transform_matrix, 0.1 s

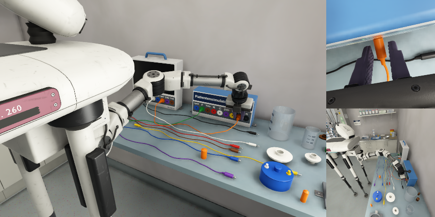R 868 -312 61, 39 0 -92, 0 -100 0, 24. Base. Camera -103 -472 535, 77 47 -42, 51 -86 -2
matrix: 0.919 -0.004 0.394 0.868 -0.005 -1.000 0.002 -0.312 0.394 -0.004 -0.919 0.061; gripper: 0.024
base: 0.000 0.000 0.000

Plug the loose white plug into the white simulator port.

matrix: 0.913 -0.108 0.393 0.853 -0.101 -0.994 -0.040 -0.315 0.395 -0.003 -0.919 0.079
